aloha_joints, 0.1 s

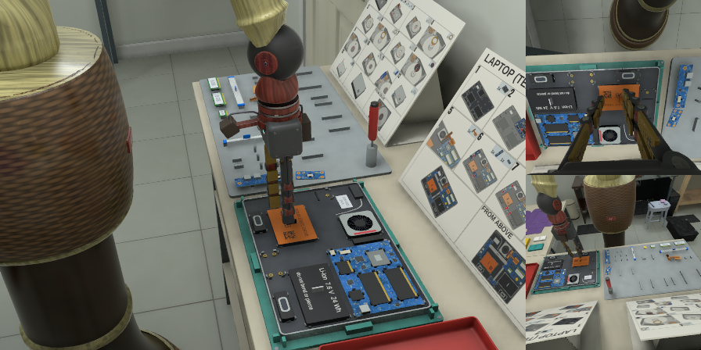R joints 25 22 47 92 2 17 -32, 476 -206 930, 2 0 -100, -9 100 0, 38. Torso joints 412. Camera 384 -1005 1539, 6 82 -56, 99 -10 -5
[0.440, 0.392, 0.828, 1.597, 0.031, 0.300, -0.565, 0.28, 0.412]

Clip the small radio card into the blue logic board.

[0.328, 0.323, 0.878, 1.683, 0.128, 0.220, -0.547, 0.29, 0.412]
